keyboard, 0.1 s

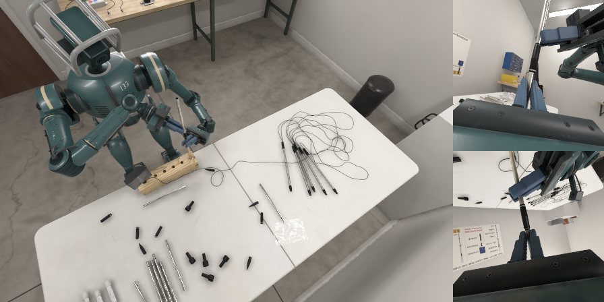R -155 721 499, 87 44 -23, 25 2 97, 8. L -147 814 488, -44 -44 -78, -87 1 48, 8. Base. Camera 1770, 3 87 49, 100 -4 0

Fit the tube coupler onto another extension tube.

R> x8 L> x8
